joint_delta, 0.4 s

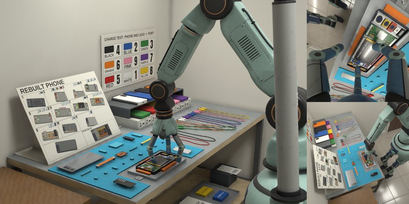R joints -3 25 120 -8 31 14, 388 7 39, -6 -7 -100, 100 -7 -6, 80, tips 0 -47 147, 42 23 147, -41 24 146. Torso joints 290. Base. Camera -320 1192 614, 53 -81 -26, -84 -55 1

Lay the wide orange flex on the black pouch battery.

R499491497500514499499t500500500i499500500m500500500
